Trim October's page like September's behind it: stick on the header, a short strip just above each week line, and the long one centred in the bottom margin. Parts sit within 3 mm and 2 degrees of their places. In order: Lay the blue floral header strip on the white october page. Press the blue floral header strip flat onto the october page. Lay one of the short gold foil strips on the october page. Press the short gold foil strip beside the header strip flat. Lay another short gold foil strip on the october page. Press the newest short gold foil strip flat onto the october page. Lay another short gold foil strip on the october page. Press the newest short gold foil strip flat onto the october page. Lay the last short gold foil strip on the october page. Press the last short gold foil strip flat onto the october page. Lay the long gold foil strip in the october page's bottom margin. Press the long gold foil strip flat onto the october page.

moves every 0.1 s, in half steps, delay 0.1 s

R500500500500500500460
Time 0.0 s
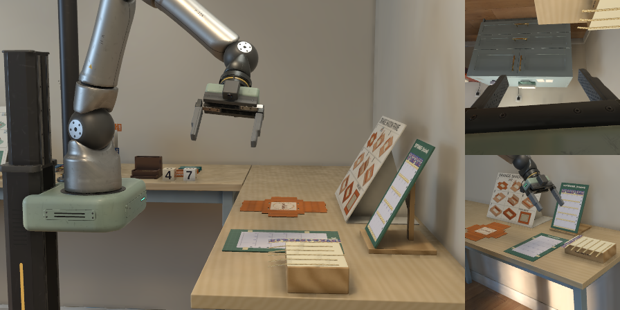C507 R498528554484572432599510487110e438437628

R503506503502500495460
R509516505505498487460
R515528509509496479460
R518538512512496471460
R521542513515494468488
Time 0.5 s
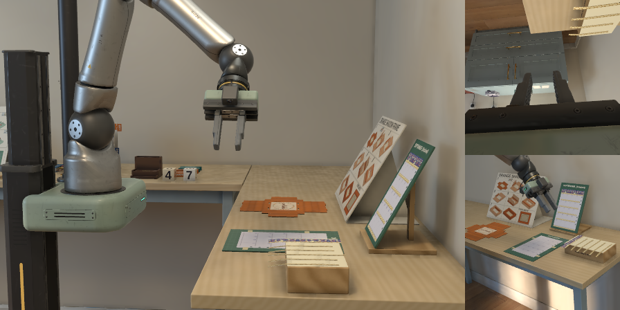C507 R500532556494576436599499489023e437437628

R518540512516492465500
R515538511514490466500
R515536511515490468500
R515534509515488468500
R512532508515488468500
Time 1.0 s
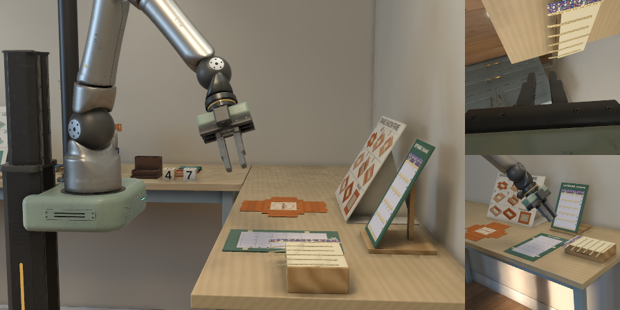C507 R505543559524582448595469495020e434436628

R509530507514488471500
R509526505511490474500
R507524506512490476500
R508524508513488473500e532508500
R508526503512488471500e533512484
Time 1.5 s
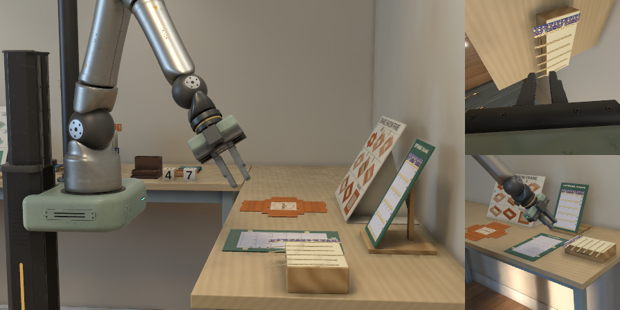C507 R507550561550578462584446499020e436437627

R508526503513486469500e530516468
R505526502515486468500
R506526504516486470500
R507526506516486470500
R506524504515486472500
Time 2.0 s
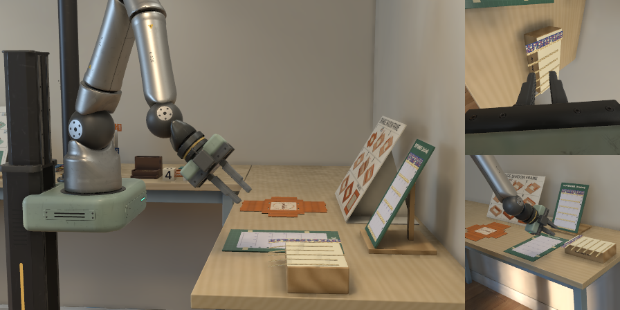C507 R509558562574564479565424499020e445442618

R505522502513486475500
R503516503511490480500
R501510502509494485500
R501504502505496491500
hold
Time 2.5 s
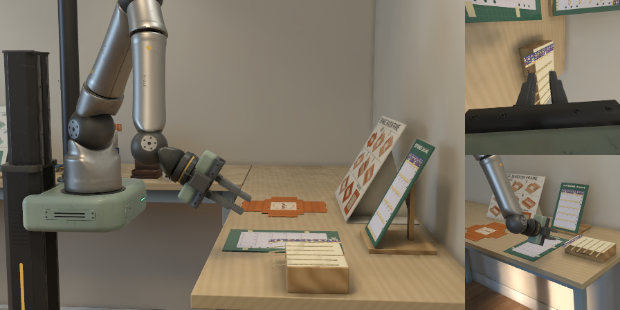C507 R510562562586550494550414496020e451451603

hold
R506518500
R512538497498500501500
R519556499
R523562497
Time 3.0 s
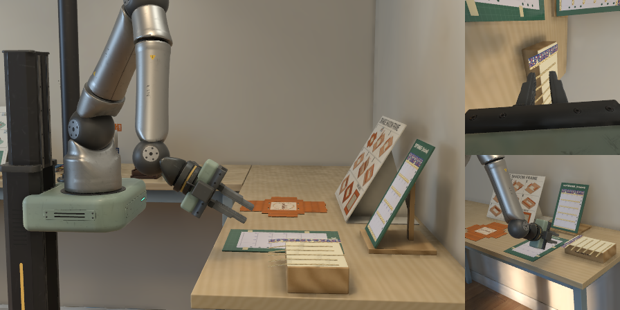C507 R511568562586550493550414496020e454454601

R528560495
R531550496
R534532499
R536514498
R533504497
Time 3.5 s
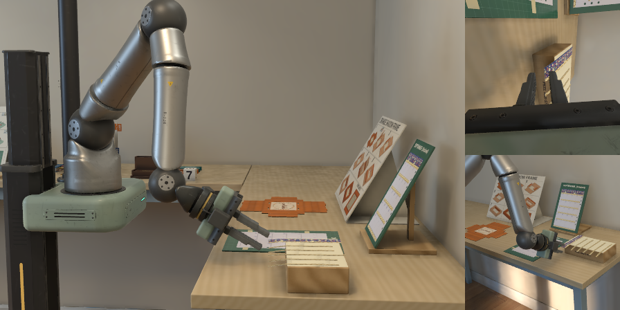C507 R521581561586550493550414497020e466466594

R532500498
R521492498
R509486501
R502490499
hold
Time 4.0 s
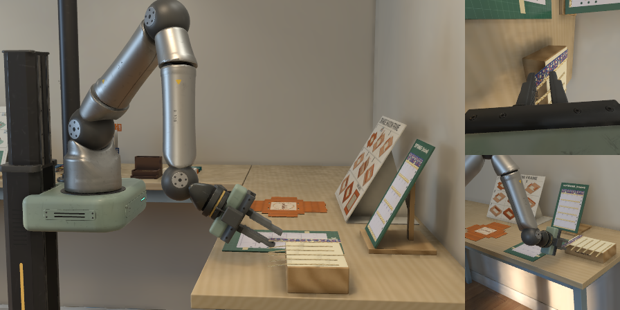C507 R526579561586550493550414497020e466465596

R500500500
hold
R500498500500500500480
hold
R500500500
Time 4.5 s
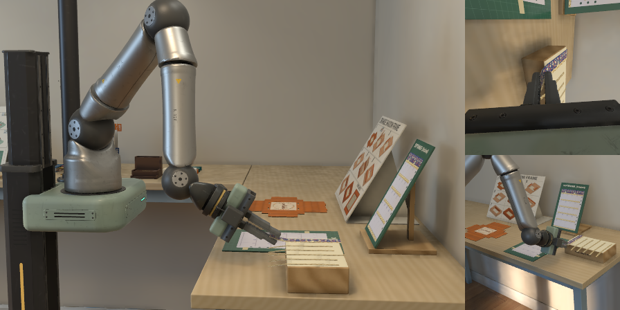C507 R526579561586550493550414496000e466465596

hold
R502498499
R513484499
R527468497501500502500
R548448495500500506500
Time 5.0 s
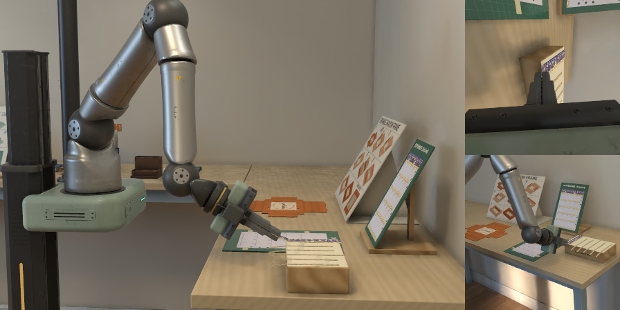C507 R527576561586551493550414496000e466464597

R559436495500498506500
R561424496500500506500
R565422495500500506500
R566420497500500506500
R563420496
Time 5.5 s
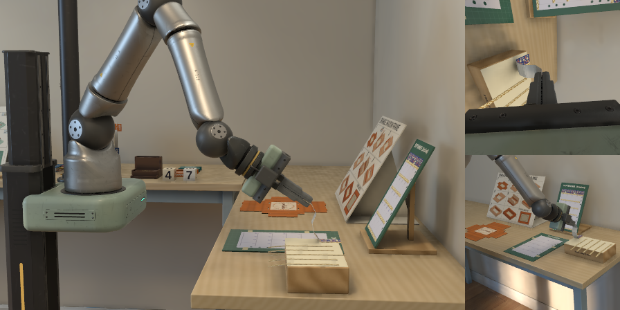C507 R545555560582556494556417496000e460453609

R557428496500504504500
R548440500500510506500
R530464505501522508500
R512486508501532508500
R500498511503536507500
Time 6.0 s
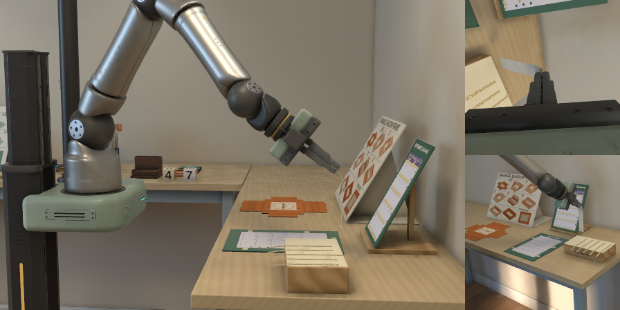C507 R556542560578561485560421489000e458449615

R496502512502536506500
R496504512502536506500
R496504512503536507500
R496504510502536506500
R496504512502536506500
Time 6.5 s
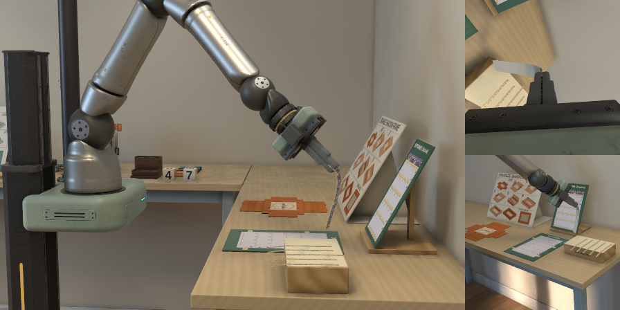C507 R555543563565566462557425466000e460447626

R497504514502538504500
R495504509501538502500
R499502513501536502500
R496500512501536502500
R496502512500538500500
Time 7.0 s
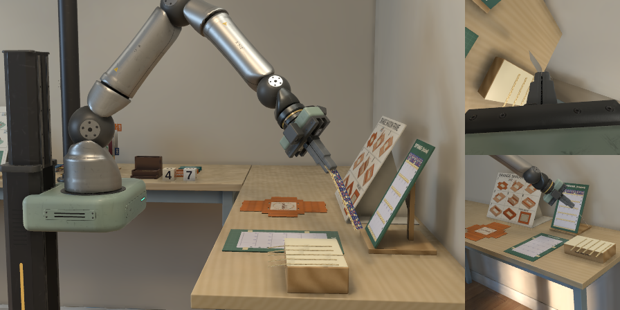C507 R553544567544569442541427445000e471453649

R496504512500538500500
R496504510500536500500
R496504510498536501500
R497506514497536499500
R498510516497538499500
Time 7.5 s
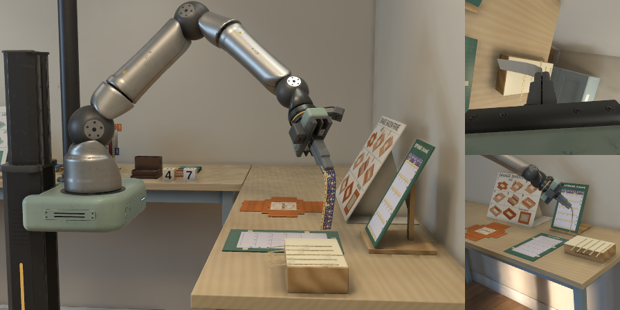C507 R553545570524568431522427435000e477459659

R498518520496538500500
R501530530496534500500
R503540538496530500500
R503546540496526502500
R505546543496522502500
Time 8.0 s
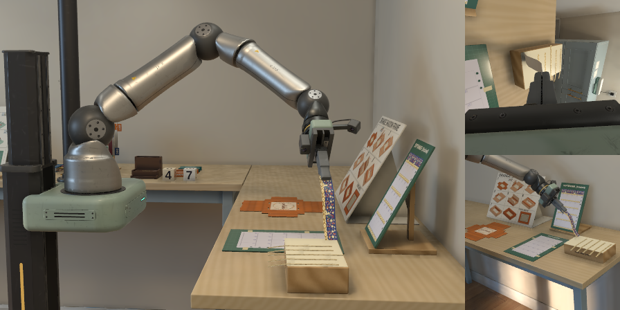C507 R552553578501566424500424434000e486472669

R504540546498516501500
R505528550498508501500
R505520550
R505520550
R504520546
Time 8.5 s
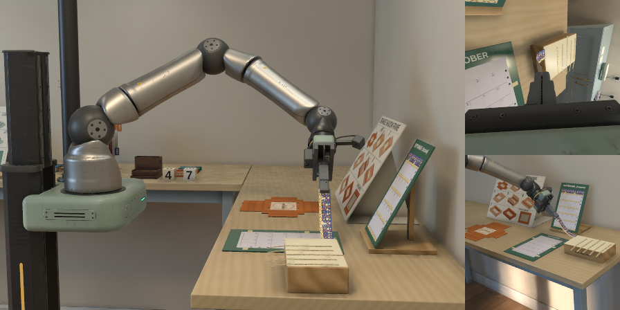C507 R554561591493564423494423436000e489481676

R505520539
R504518531
R503510518
hold
hold
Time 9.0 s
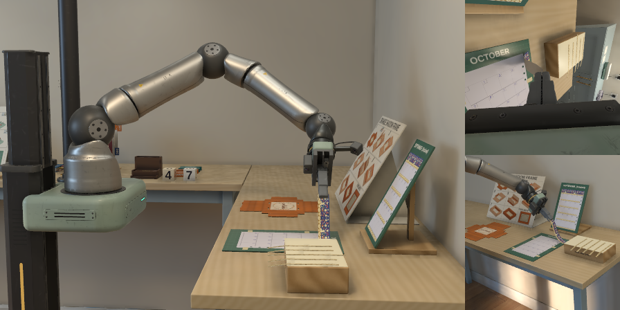C507 R555565599493564424494423436000e489484681

hold
R500508511
R502516525500502500500
R504524535
R504528537
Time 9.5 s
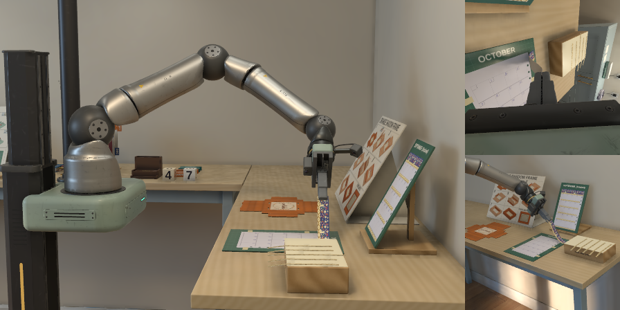C507 R555568603492564424494423436000e489485682

R504532537
R504534535
R504534531
R503536529
R504534524
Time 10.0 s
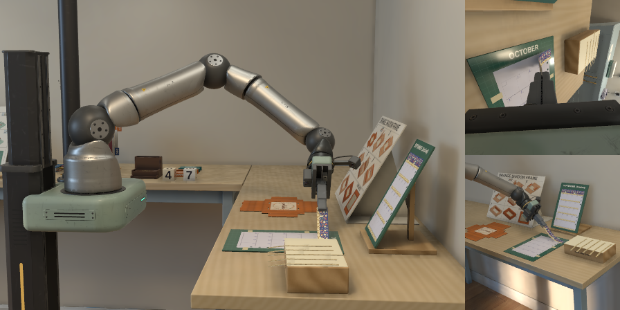C507 R556578613492564424493423436000e490493687

R502530521
R502526516
R502528516
R502524510
R500520506
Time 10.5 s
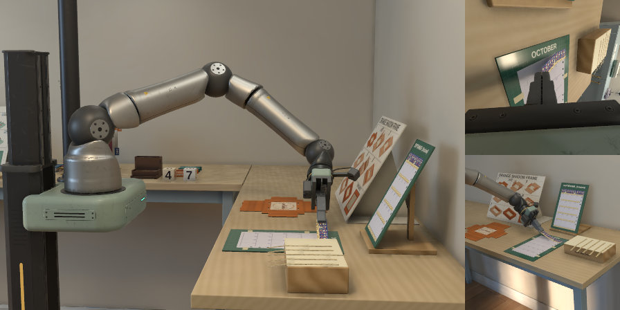C507 R557585617492564424494423436000e491497689

R499516503
R500512500
hold
hold
hold
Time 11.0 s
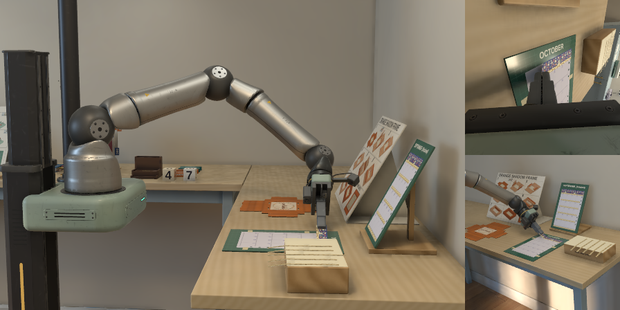C507 R557588618492564424494423436000e491499689

hold
R498500501
R499500503
R500500504
R499500503
R499500498
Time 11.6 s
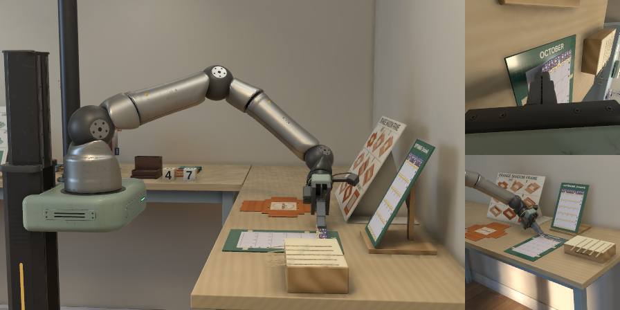C507 R557588618492564424494423436000e491499690

hold
R499500498
hold
hold
R499500503
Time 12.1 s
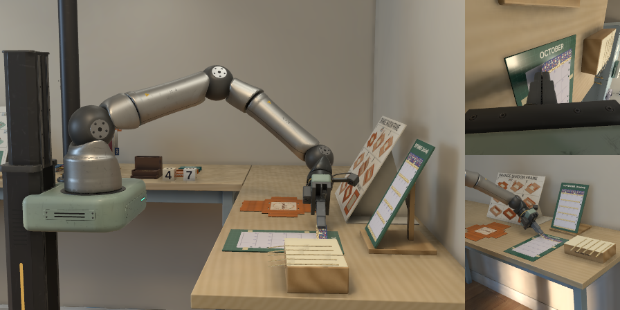C507 R557588618492564424494423436000e491499690

R497500503500502500500
R498500505
hold
hold
R499500498
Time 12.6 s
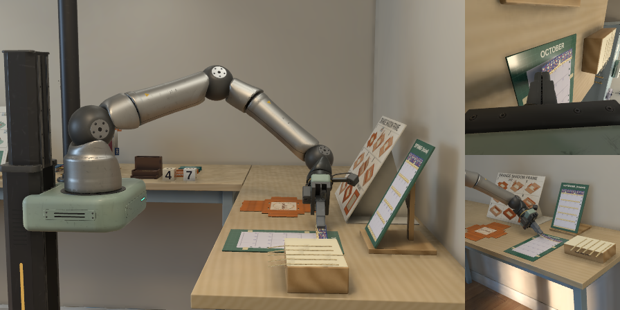C507 R556588619492564424493423436000e491499690

hold
hold
hold
R500500500500500500513
hold
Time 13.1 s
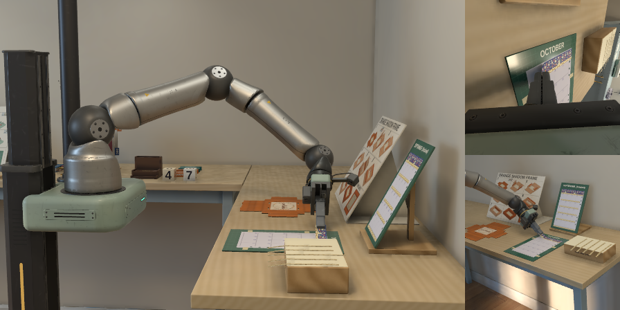C507 R556588619492564424493423436000e491499690

hold
hold
R502500504
R502500510
R502500516
